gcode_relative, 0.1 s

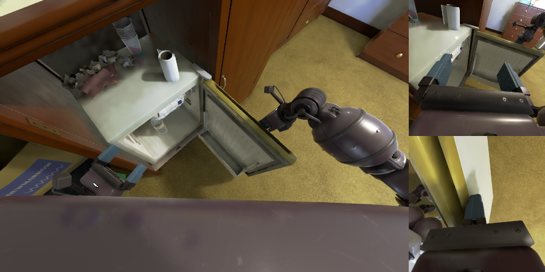R 594 -223 584, 7 34 -94, 63 -74 -22, 0. L 426 226 680, 86 -52 -5, -52 -86 1, 94. Camera 351 1 1070, 36 1 -93, 3 -100 0

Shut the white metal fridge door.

T1 G91 G1 X-12.0 Y13.3 Z-0.1
T2 G91 G1 X0.0 Y-0.1 Z0.0
